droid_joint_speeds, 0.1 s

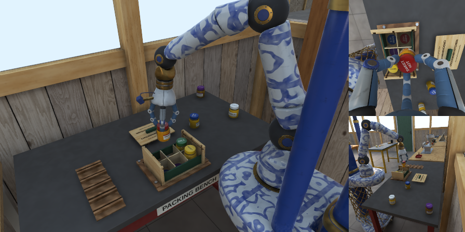R joints -30 13 -1 110 8 54 57, 415 223 182, 0 12 -99, 83 -55 -7, 38, tips 0 -26 146, 24 13 146, -24 14 146. Torso joints 543. Base. Camera -235 567 660, 73 -45 -52, -54 -84 -5

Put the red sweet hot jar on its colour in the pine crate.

[-0.19, 0.25, 0.09, 0.01, -0.03, -0.28, 0.27, 0.84, 0.000, 0.000, 0.000, 0.000, 0.000, 0.000, 0.000, 0.000, 0.000, 0.000, 0.000, 0.000, 0.00]
